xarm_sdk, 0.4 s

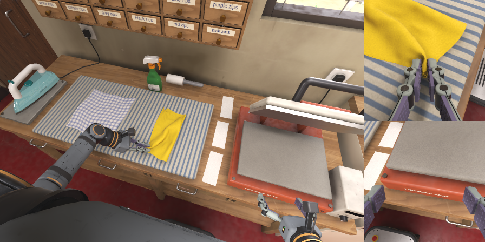R 323 -238 969, 77 17 -61, 19 -98 -4, 106. L 415 276 846, 30 -63 -72, -90 -43 0, 8. Camera 118 20 1589, 54 16 -83, 29 -96 0
right.set_servo_cartesian([323.4, -238.1, 969.2, -176.1, -52.1, 7.7])
right.set_gripper_position(850)
left.set_servo_cartesian([414.7, 275.7, 846.4, 179.8, -44.2, -64.6])
left.set_gripper_position(67)

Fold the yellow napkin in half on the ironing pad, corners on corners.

right.set_servo_cartesian([324.5, -237.8, 968.9, -176.1, -52.1, 7.7])
left.set_servo_cartesian([415.4, 277.0, 852.7, 179.7, -44.1, -64.5])
left.set_gripper_position(104)
